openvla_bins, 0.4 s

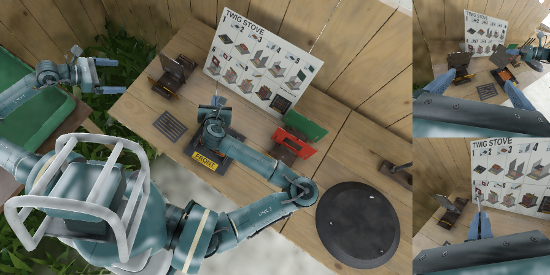R 34 -136 1013, 7 -64 76, 100 8 -2, 3. L -298 -208 958, 84 -8 53, 35 84 -42, 110. Base. Camera 1122, 1 -31 -95

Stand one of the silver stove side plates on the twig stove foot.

128 128 128 128 128 128 0 128 128 128 128 128 128 255 115 168 81
